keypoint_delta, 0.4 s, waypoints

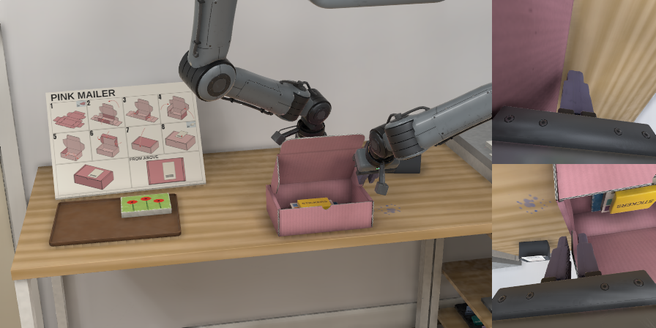R 278 719 1695, -12 72 68, -98 2 -18, 15. L 138 743 1804, -6 94 34, -16 -34 93, 0. Base. Camera 1585, -1 37 93, 100 2 0

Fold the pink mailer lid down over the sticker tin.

R508456458 L500501499499498505501501496
